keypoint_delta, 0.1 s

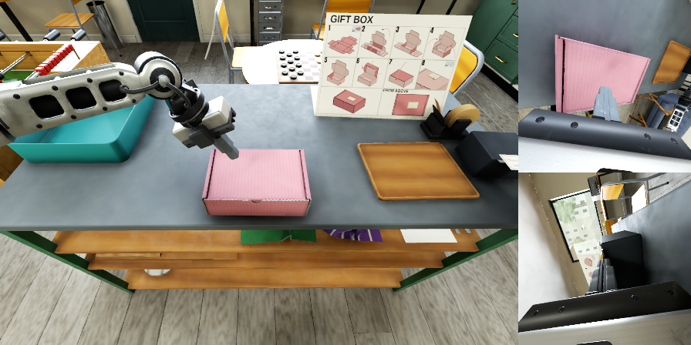R 671 430 351, 12 5 99, -1 100 -5, 0. L -58 370 349, 47 88 4, 88 -47 -3, 0. Base. Head 0 52. Camera 1346, 0 78 62, 100 0 0

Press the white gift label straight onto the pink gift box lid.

R499499500499505500501496500 L500500500504498500496502500 B500500500
